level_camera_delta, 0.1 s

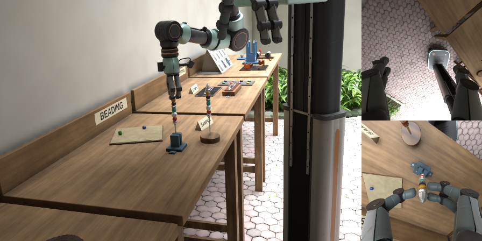R -47 312 1347, 0 100 0, 22 0 -97, 18, tips 0 -18 129, 12 17 130, -12 17 130. L 109 53 704, 0 100 0, -44 0 90, 126, tips 0 75 145, 12 -74 147, -12 -74 147. Base. Camera 501, -2 28 96, 100 7 0

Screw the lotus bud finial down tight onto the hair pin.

R499501500500441500499t500500500i500499500m500500500 L500500500
